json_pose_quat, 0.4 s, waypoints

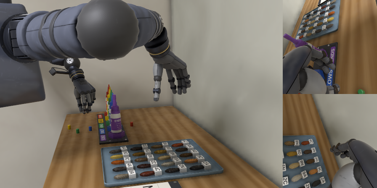R 406 -315 237, 0 0 -100, 96 30 0, 96, tips 15 -12 123, 21 106 124, 4 106 125, -13 107 122, -28 104 102. L 384 199 110, 0 0 -100, -1 100 0, 30, tips 14 -24 125, 24 -70 125, 6 -69 125, -10 -41 66, -21 -39 59. Base. Camera -173 -949 395, 60 78 -18, 79 -61 -5
{"right": {"position": [0.406, -0.315, 0.237], "rotation": [0.001, 0.593, 0.805, 0.001], "gripper": 0.096, "thumb": [0.015, -0.012, 0.123], "index": [0.021, 0.106, 0.124], "middle": [0.004, 0.106, 0.125], "ring": [-0.013, 0.107, 0.122], "little": [-0.028, 0.104, 0.102]}, "left": {"position": [0.384, 0.199, 0.110], "rotation": [0.000, -0.004, 1.000, 0.000], "gripper": 0.030, "thumb": [0.014, -0.024, 0.125], "index": [0.024, -0.070, 0.125], "middle": [0.006, -0.069, 0.125], "ring": [-0.010, -0.041, 0.066], "little": [-0.021, -0.039, 0.059]}, "base": [0.000, 0.000, 0.000]}

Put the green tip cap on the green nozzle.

{"left": {"position": [0.364, 0.235, 0.068], "rotation": [-0.002, 0.020, 1.000, -0.001], "thumb": [0.015, -0.025, 0.125], "index": [0.023, -0.070, 0.125], "ring": [-0.010, -0.041, 0.065]}}
